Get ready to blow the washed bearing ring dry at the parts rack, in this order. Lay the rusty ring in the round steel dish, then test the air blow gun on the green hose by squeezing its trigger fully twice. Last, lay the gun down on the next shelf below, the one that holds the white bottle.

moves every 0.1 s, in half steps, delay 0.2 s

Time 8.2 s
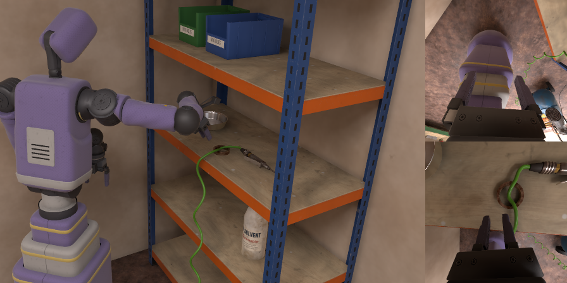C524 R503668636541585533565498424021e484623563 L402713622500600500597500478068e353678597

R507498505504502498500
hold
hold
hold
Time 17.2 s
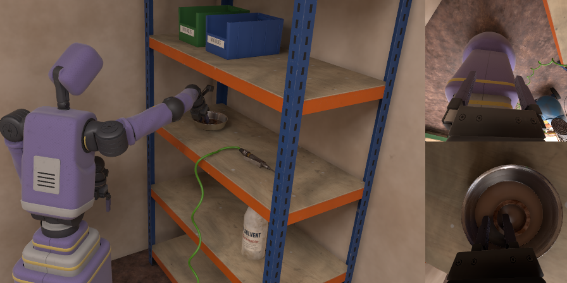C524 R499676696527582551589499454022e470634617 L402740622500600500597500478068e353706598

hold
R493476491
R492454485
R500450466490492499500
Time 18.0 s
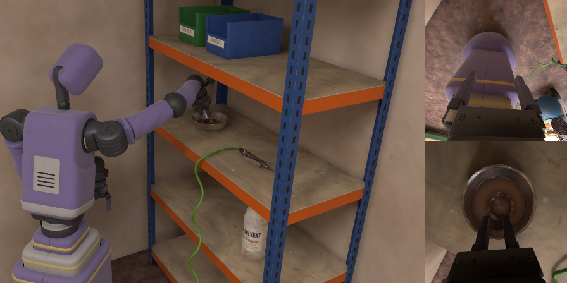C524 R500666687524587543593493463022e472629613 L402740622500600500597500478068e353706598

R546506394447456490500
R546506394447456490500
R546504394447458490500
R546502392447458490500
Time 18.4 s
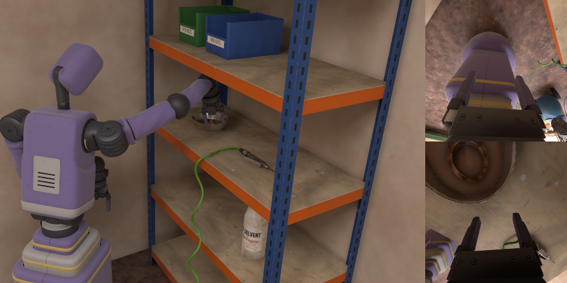C524 R511667665522596515598478500061e475628608 L402740622500600500597500478068e353706598

R546500392444458488500
R548500394444458488500
R548500396447458490500
R550498396447458490500
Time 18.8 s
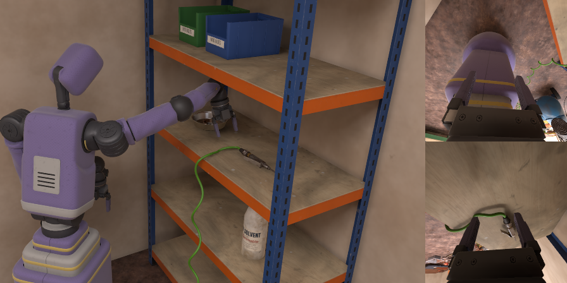C524 R522668643529594485589479540061e478628603 L402740622500600500597500478068e353706598

R547498402449460490500
R537498419459466491500
R527496440469474493500
R512496468483486496500
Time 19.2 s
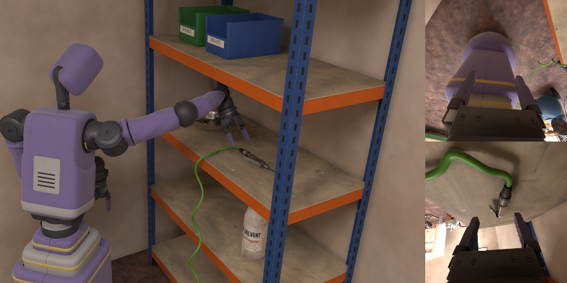C524 R533668622544582463571494570061e482629593 L402740622500600500597500478068e353706598

R501498488
R498498496
hold
hold
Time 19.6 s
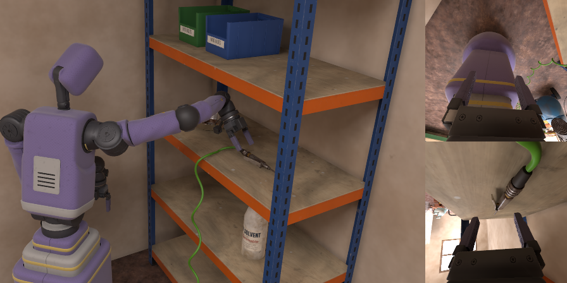C524 R536668617549577459564500577061e483630588 L402740622500600500597500478068e353706598

hold
hold
hold
R496498498
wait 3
R507510495500498500500
R517524494500496500500
R521534494500496500500
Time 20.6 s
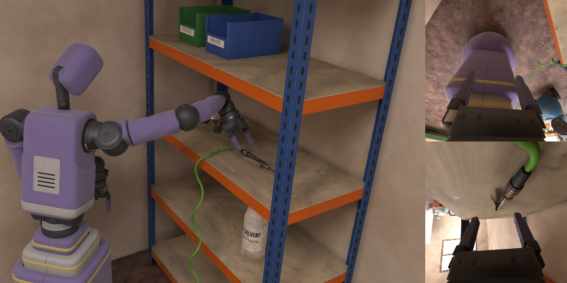C524 R536668617549577459564500576061e483630588 L402740622500600500597500478068e353706598

R519536494500496500500
R516534496
R510530497
R504518498
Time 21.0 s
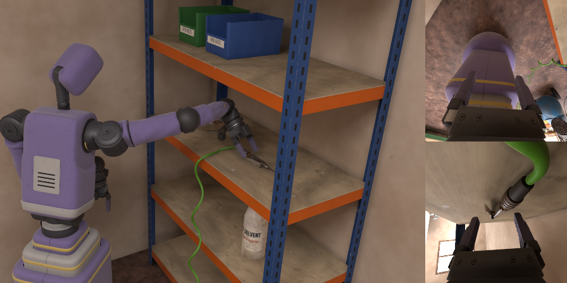C524 R541675616550577460562500578061e484633590 L402740622500600500597500478068e353706598

hold
hold
R496496496500500500497
hold
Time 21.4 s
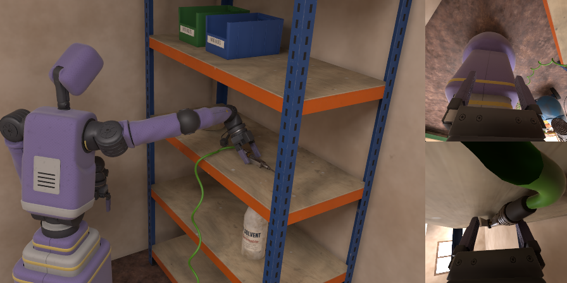C524 R543680616550577460562500578061e484635592 L402740622500600500597500478068e353706598

hold
R496498496500500498497
hold
R496498496500500500497
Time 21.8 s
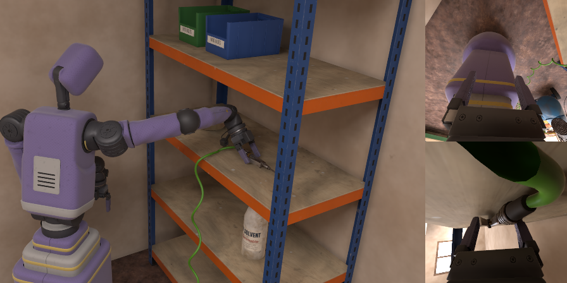C524 R543679616550577460562500578058e484635592 L402740622500600500597500478068e353706598

hold
R496496498500500500497
hold
R494498497500500500497
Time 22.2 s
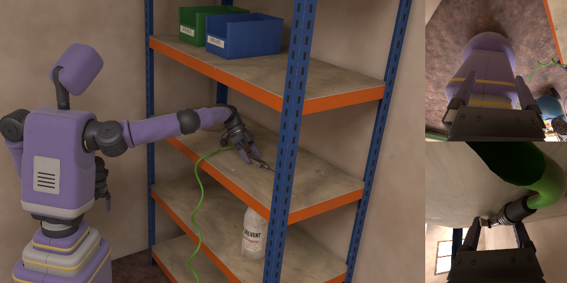C524 R543680616550576460562500578052e484635592 L402740622500600500597500478068e353706598

hold
R496496496500500500497
hold
R496498496502500500497
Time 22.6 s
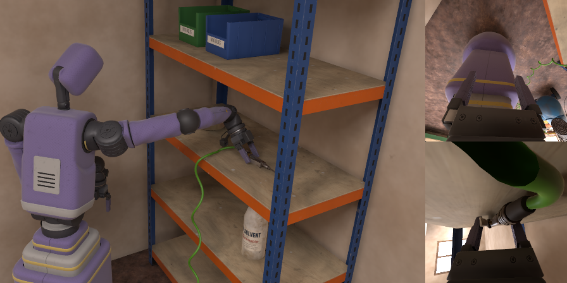C524 R543680616550577460562500578046e484635592 L402740622500600500597500478068e353706598

R496498496
hold
hold
hold
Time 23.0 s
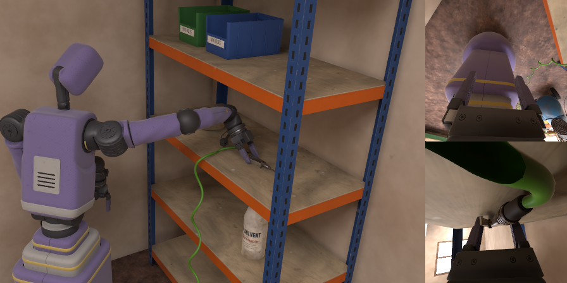C524 R543680616550577460562500578043e484635592 L402740622500600500597500478068e353706598

R479496492500506498497
R460496484500514498500
R449496480500520500500e506506481
R447496480500522500497
R452496481500520500500
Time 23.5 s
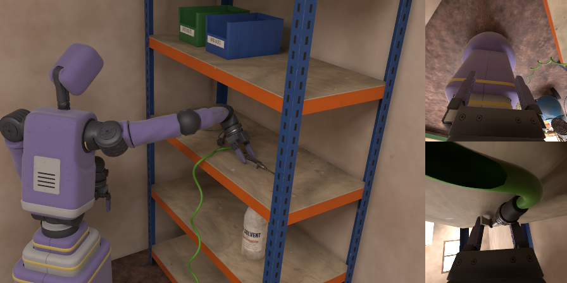C524 R538679615548576457567499574042e484635589 L402740622500600500597500478068e353706598

R458496483500516502521
R473498489500510502500
hold
R496498496
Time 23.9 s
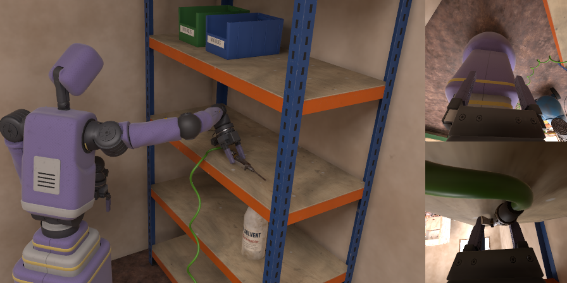C524 R529679612542577451576500565047e485636584 L402740622500600500597500478068e353707598

hold
hold
hold
hold
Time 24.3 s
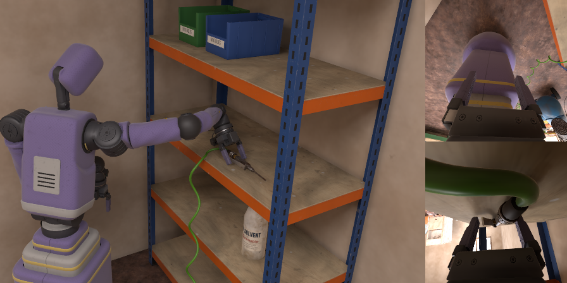C524 R529679611541577451577500564062e485636584 L402740622500600500597500478068e353707598

R496498498506502503496
R496498498513504509500
R498496496520506514500
R496496496524506517496
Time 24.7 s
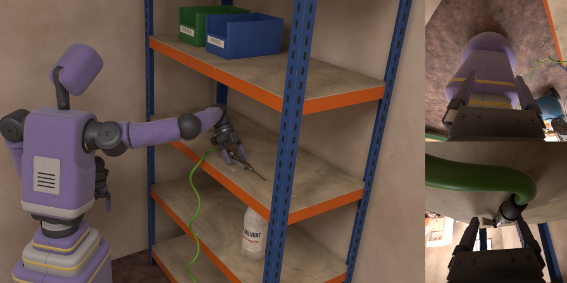C524 R529679612539579453577499563062e485636583 L402740622500600500597500478068e353707598

R496496498528506519500
R496498498528508519500
R496498498528508519500
R494498499528508519500
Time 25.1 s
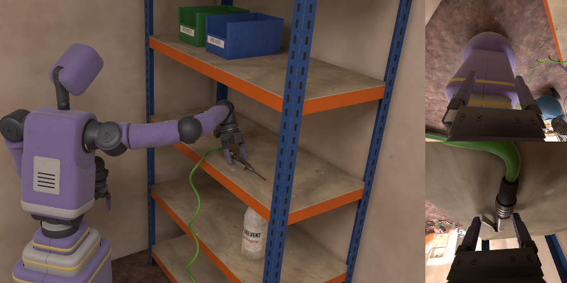C524 R528679612525591468581499559055e486637580 L402740622500600500597500478068e353707598

R496502498528508519500
R496506498528508519500
R496506496524506517500
R496504498522504516500
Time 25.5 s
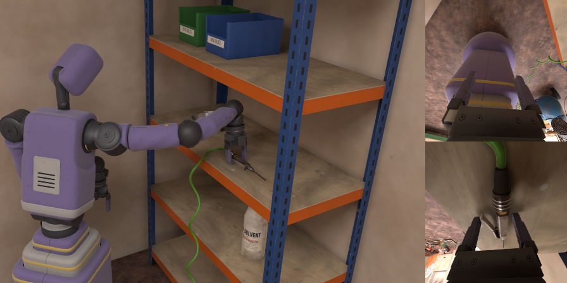C524 R528680612510599487584499554055e486639577 L402740622500600500597500478068e353707598

R496502498513504509500
hold
hold
R496498496500500500496
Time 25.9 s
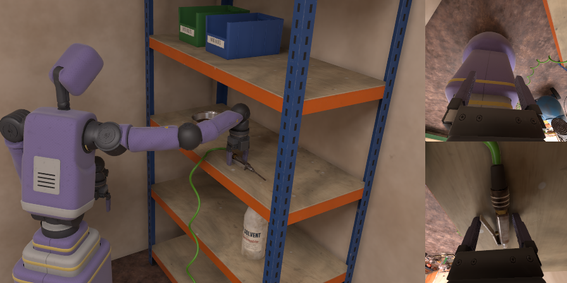C524 R528681612500600500586500551055e486641575 L402740622500600500597500478068e353707598

hold
hold
R496498496500500498496
hold
R496496498500500500496
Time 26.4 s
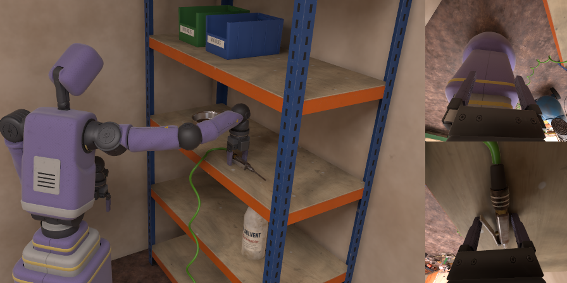C524 R528681612500600500586500551051e486641575 L402740622500600500597500478068e353707598

hold
R496498496500500500496
hold
R496498496500500500496
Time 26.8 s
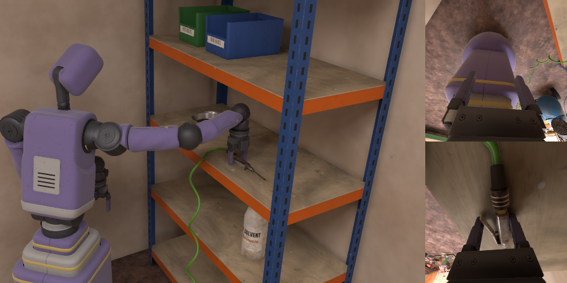C524 R528681612500600500586500551044e486641575 L402740622500600500597500478068e353707598

hold
R494498497500500500496
hold
R496498496500500500496
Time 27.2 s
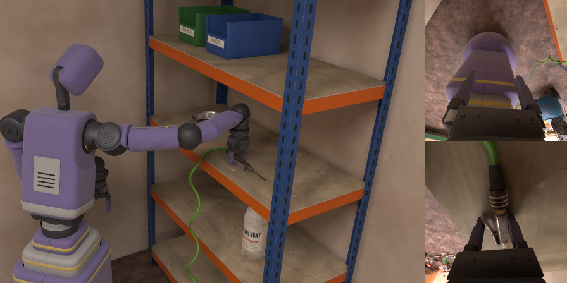C524 R529681612500600500586500551039e486641575 L402740622500600500597500478068e353707598

hold
R496498498500500500496
hold
R496498496500500500496
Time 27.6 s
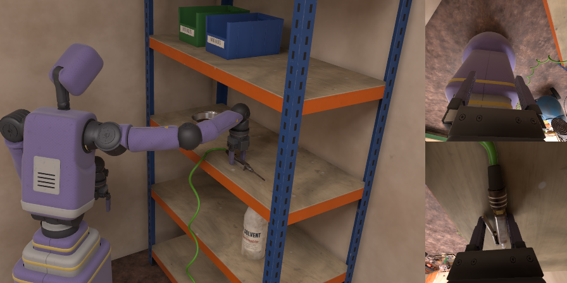C524 R528681612500600500586500551036e486641575 L402740622500600500597500478068e353707598

hold
hold
R495484494
R493470493500500500496
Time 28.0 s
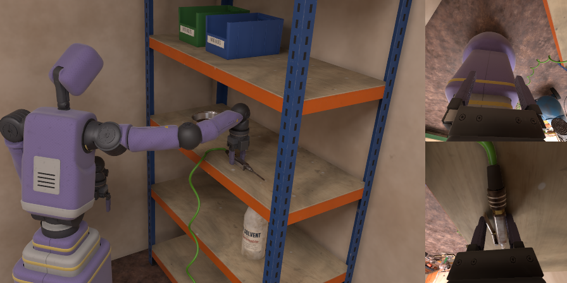C524 R528681612500600500586500551033e486640575 L402740622500600500597500478068e353707598

R489460493
R487456493
R487460491
R489468491500500498496
